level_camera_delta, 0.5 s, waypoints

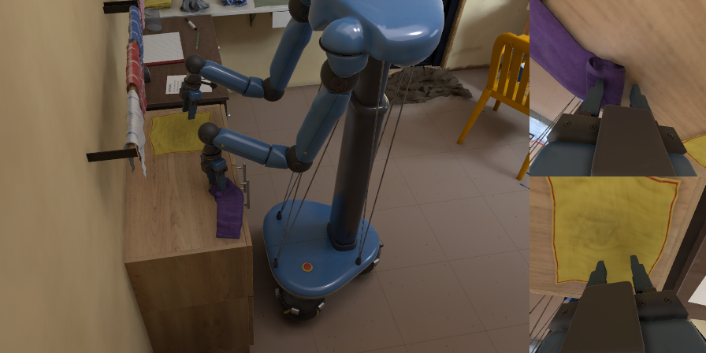R -302 1241 1613, -20 98 -7, -50 -4 87, 45. L -165 1303 1267, 8 99 -11, -67 13 73, 48. Base. Camera 2124, 1 71 71, 100 -1 0

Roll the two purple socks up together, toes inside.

R500500500500500499500 L502504499499500497493 B500500500
